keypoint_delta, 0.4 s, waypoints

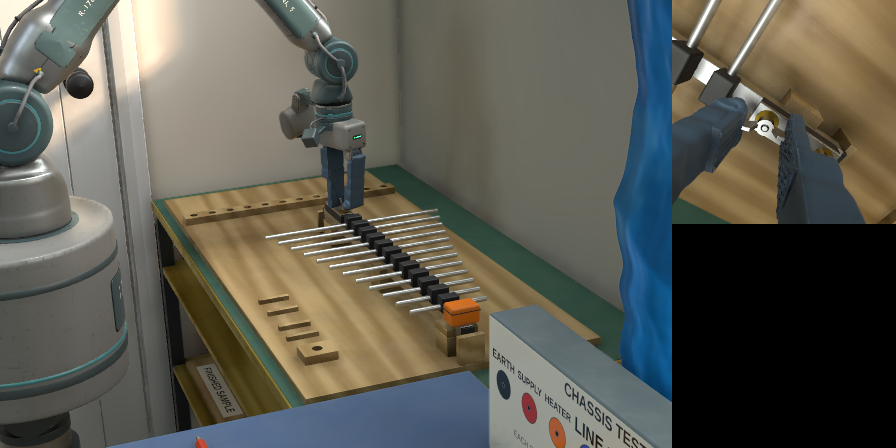R -24 610 1863, 0 100 0, -63 0 78, 30. Base. Camera 707, -2 33 94, 100 5 0

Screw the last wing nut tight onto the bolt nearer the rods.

R506500502478501499520501501 B500500500
